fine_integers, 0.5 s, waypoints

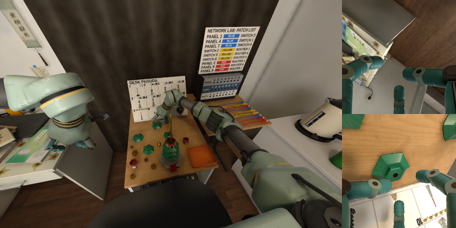R 684 -68 59, 23 39 -89, 45 77 45, 47, tips 0 -20 134, 32 19 147, -33 19 146. L 406 236 289, 26 43 -87, -44 -75 -50, 41, tips 0 14 133, 31 -18 147, -31 -17 147. Base. Camera 109 -20 613, 73 -18 -66, -24 -97 0
68350,-6847,5860,7644,28396,6761,4716,0,-1983,13393,3215,1870,14656,-3259,1898,14640,40571,23585,28919,-25401,6942,-1905,4081,0,1412,13277,3103,-1762,14667,-3078,-1749,14675,0,0,0

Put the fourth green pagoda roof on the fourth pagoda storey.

68766,-6199,2235,7800,28452,6523,4729,0,-1992,13392,3217,1878,14650,-3262,1907,14634,40592,23595,28914,-25401,6941,-1905,4044,0,1350,13252,3058,-1729,14641,-3119,-1787,14722,10,-3,0
